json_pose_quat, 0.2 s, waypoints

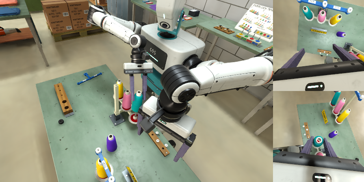R 317 138 978, 23 48 -85, 94 -35 5, 44. L 409 390 1048, 0 0 -100, 34 -94 0, 128. Base. Camera 610 525 1499, -42 -58 -70, -84 53 6
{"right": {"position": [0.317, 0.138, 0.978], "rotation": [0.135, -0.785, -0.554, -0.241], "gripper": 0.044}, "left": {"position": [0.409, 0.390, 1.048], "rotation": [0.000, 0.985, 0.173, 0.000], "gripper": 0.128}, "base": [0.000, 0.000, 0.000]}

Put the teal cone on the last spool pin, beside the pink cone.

{"right": {"position": [0.319, 0.138, 0.935], "rotation": [0.140, -0.788, -0.549, -0.242], "gripper": 0.035}, "left": {"position": [0.410, 0.390, 1.048], "rotation": [0.000, 0.986, 0.169, -0.002]}}
